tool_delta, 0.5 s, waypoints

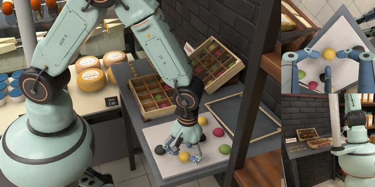R 99 709 580, 0 100 0, -52 0 86, 46, tips 0 -31 132, 27 15 133, -26 15 133. Base. Camera 732, -4 61 79, 100 7 0

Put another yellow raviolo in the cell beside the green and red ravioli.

R499501524500500500487t500508500i492496499m506497500 B500500500
